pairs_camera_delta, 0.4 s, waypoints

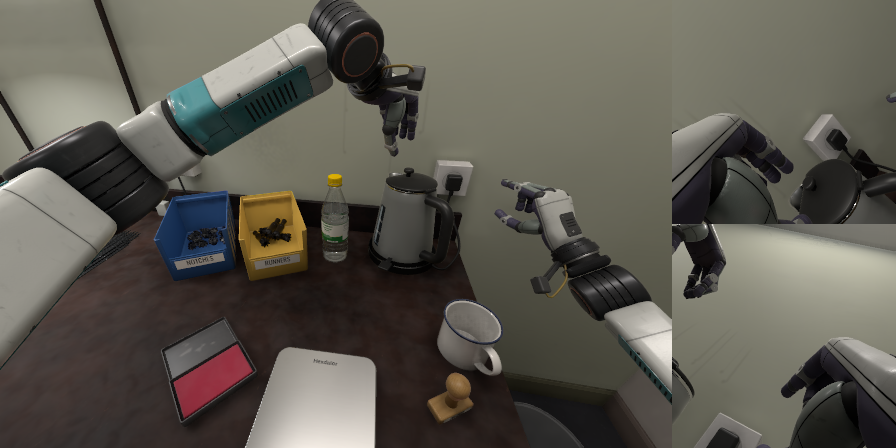R 350 -52 539, -32 -36 88, -7 -91 -40, 28, tips 15 15 122, 15 80 123, 6 36 87, -9 32 78, -19 32 71. L 123 -157 488, 21 67 72, -57 68 -47, 41, tips 15 -20 122, 21 -75 124, 4 -75 122, -13 -76 120, -28 -77 107. Camera 443, 0 -86 -51

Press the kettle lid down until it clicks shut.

R: position x=-1 y=+0 z=+1 rotation rx=+0.0 ry=-0.1 rz=-0.1 thumb thumb_x=+0 thumb_y=+0 thumb_z=+0 index index_x=+0 index_y=+0 index_z=+0 middle middle_x=+0 middle_y=+0 middle_z=+0 ring ring_x=+0 ring_y=+0 ring_z=+0 little little_x=+0 little_y=+0 little_z=+0 | L: position x=-1 y=+0 z=+1 rotation rx=-0.1 ry=-0.1 rz=-0.1 grip=-1 thumb thumb_x=+0 thumb_y=+0 thumb_z=+0 index index_x=+0 index_y=+0 index_z=+0 middle middle_x=+0 middle_y=+0 middle_z=+0 ring ring_x=+0 ring_y=+1 ring_z=+0 little little_x=+0 little_y=+1 little_z=+0
